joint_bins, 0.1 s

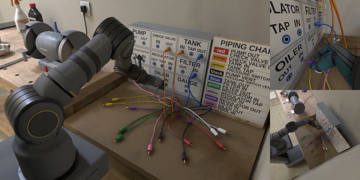R joints 14 58 37 89 73 -66 6, 637 -4 64, 71 -2 -71, -3 -100 0, 4, tips 12 27 105, 13 48 106, 6 38 53. Torso joints 544. Base. Camera -118 -407 550, 69 51 -51, 59 -81 -1

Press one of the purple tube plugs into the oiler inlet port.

128 129 128 126 128 128 127 0 128 128 128 128 128 128 128 128 128 128 128 128 128
